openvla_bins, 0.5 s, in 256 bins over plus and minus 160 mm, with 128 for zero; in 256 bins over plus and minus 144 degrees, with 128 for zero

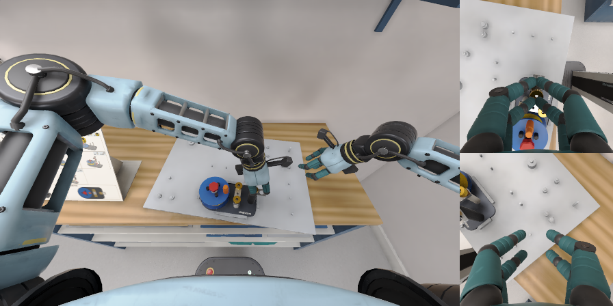R 270 44 520, -30 31 90, 73 -53 43, 30, tips 19 -23 131, 19 23 131, -19 23 131, -19 -23 131. L 94 102 479, 27 60 76, 0 79 -62, 0, tips 18 6 131, 19 -7 130, -19 -8 130, -19 5 130. Base. Head 0 52. Camera 580, 0 -62 -78

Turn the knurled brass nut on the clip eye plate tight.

128 128 128 128 128 128 69 128 128 128 128 128 128 128 128 128 128 128 128 121 121 133 128 93 84 0 128 128 128 128 128 128 128 128 128 128 128 128 128 128 128 128 128
